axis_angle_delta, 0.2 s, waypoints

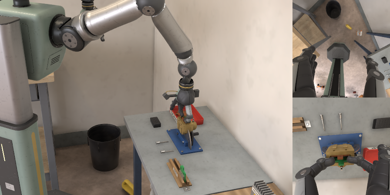R 225 -640 113, 0 0 -100, 78 63 1, 27, tips 0 -24 128, 23 93 136, 0 21 131, -23 91 138. L 484 -32 317, 0 0 -100, 0 -100 0, 126, tips 0 76 145, 23 -74 147, 0 -74 147, -23 -74 147. Base. Camera -1090 -1027 912, 82 35 -46, 40 -92 1

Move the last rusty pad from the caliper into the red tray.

right position: -0.2 0.2 -0.2; rotation: 0.99 -0.07 -0.08 0.1; gripper: 2.7; thumb: 0.0 0.0 0.0; index: 0.0 0.8 -0.6; middle: 0.0 0.1 0.0; ring: 0.0 1.0 -0.8
left position: 0.0 -0.1 0.0
base: 0.0 0.0 0.0
